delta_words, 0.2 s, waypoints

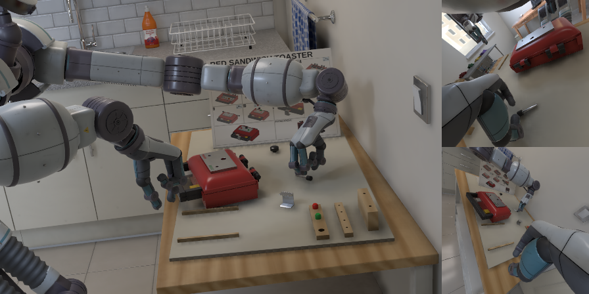R -192 576 1249, 0 100 0, 75 0 66, 7, tips 22 39 153, 24 78 155, 8 54 93. L 169 718 1621, 5 99 -9, 71 3 70, 12, tips 25 -35 133, 26 -81 135, 9 -55 93. Base. Camera 754, -4 35 93, 99 11 0

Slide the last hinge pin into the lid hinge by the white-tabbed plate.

R right 0 open 1t500500500i500499500m501500499 L down 7 tipaway 0 open 1t500500500i499501499m500500501
